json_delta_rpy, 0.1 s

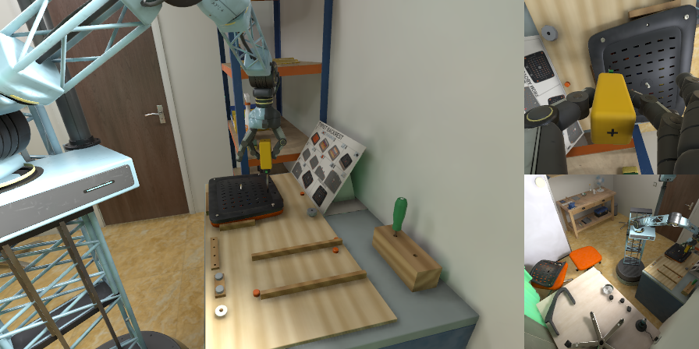R 207 691 241, -2 -1 -100, -80 -60 2, 35, tips 0 -31 175, 30 95 176, 0 27 177, -30 95 176. Base. Camera 798 -8 588, -60 68 -43, 77 64 -5

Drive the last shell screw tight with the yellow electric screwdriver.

{"arm": {"position": {"x": 12.9, "y": -10.9, "z": -2.7}, "grip": 0.13}}
